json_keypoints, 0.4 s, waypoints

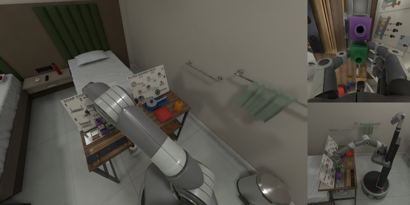R 538 478 121, 1 1 -100, 87 49 1, 44, tips 0 -34 175, 30 30 178, 0 33 178, -30 31 178. Base. Camera 19 150 823, 67 -6 -74, -8 -100 0
{"arm": {"points": [537.1, 477.1, 241.0, 510.3, 462.1, 120.7, 566.1, 493.5, 121.4], "thumb": [0.0, -34.4, 175.2], "index": [30.3, 29.6, 178.0], "middle": [0.0, 32.9, 177.9], "ring": [-30.3, 30.7, 177.5]}, "base": [0.0, 0.0, 0.000]}

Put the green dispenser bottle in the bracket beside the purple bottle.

{"arm": {"points": [536.8, 475.6, 237.6, 516.3, 464.8, 117.3, 559.1, 489.0, 117.9], "thumb": [0.0, -24.4, 173.2], "index": [30.3, 23.6, 177.0], "middle": [0.0, 25.9, 176.9], "ring": [-30.3, 25.7, 176.5]}}
